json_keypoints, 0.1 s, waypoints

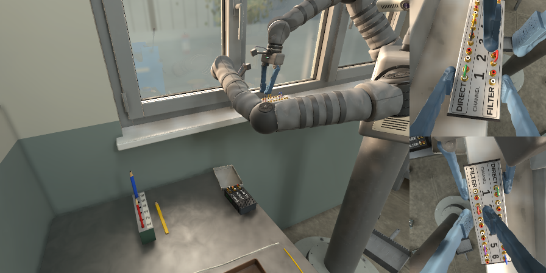R 483 82 1131, 9 13 -99, 85 -53 0, 18. L 525 106 1063, -35 -56 -75, -84 54 0, 74. Camera 137 1042 1428, 52 -71 -47, -82 -57 -5
{"right": {"points": [472.9, 66.4, 1249.7, 467.5, 92.0, 1131.0, 499.4, 71.9, 1131.2]}, "left": {"points": [567.3, 173.3, 1153.0, 485.1, 131.8, 1062.7, 564.6, 81.1, 1062.8]}}

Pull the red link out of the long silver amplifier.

{"right": {"points": [473.0, 65.3, 1230.7, 467.5, 91.0, 1112.1, 499.5, 70.8, 1112.2]}, "left": {"points": [567.3, 173.4, 1149.0, 489.1, 129.2, 1058.8, 560.6, 83.8, 1058.8]}}
